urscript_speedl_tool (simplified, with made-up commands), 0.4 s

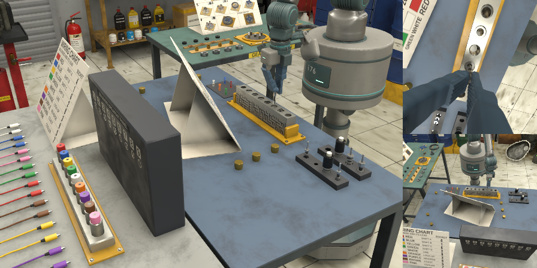R 241 582 1300, 1 100 1, 88 -1 48, 3. Base. Camera 726, -1 50 87, 100 2 0

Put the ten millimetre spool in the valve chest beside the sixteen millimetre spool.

speedl(in_tool([-0.001, 0.000, 0.026, 0.00, 0.00, 0.00]), a=5)
rq_move(255)
set_base([0.000, 0.000, 0.000])
